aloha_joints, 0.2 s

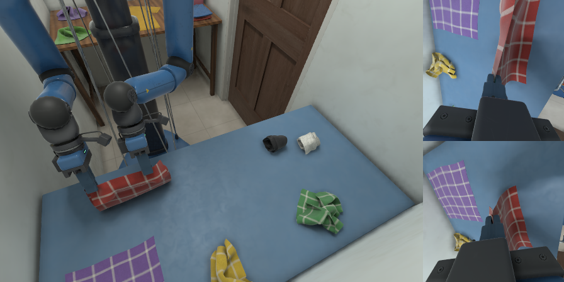R joints -11 -12 126 -3 -87 97, 443 -160 895, 45 2 -89, -89 -4 -45, 3. L joints -41 0 114 -18 -94 -50, 436 -4 896, 44 2 -90, -90 -5 -44, 2. Torso joints 699. Base. Camera 786 62 1444, -57 22 -79, 33 94 2
[-0.716, 0.002, 1.990, -0.313, -1.649, -0.874, 0.02, -0.190, -0.207, 2.192, -0.061, -1.523, 1.699, 0.03, 0.699, 0.000, 0.000, 0.000]

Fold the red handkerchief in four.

[-0.755, -0.007, 2.083, -0.302, -1.775, -0.865, 0.06, -0.201, -0.230, 2.295, -0.058, -1.647, 1.705, 0.06, 0.699, 0.000, 0.000, 0.000]
